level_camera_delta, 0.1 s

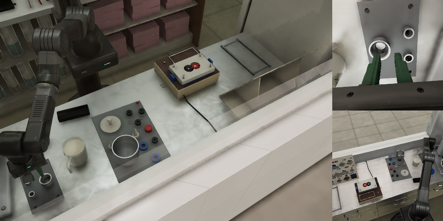R -438 1009 458, 0 100 0, -86 0 -52, 22. Base. Camera 1099, 3 80 60, 100 -3 0

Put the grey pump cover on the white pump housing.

R499504500 B500500500
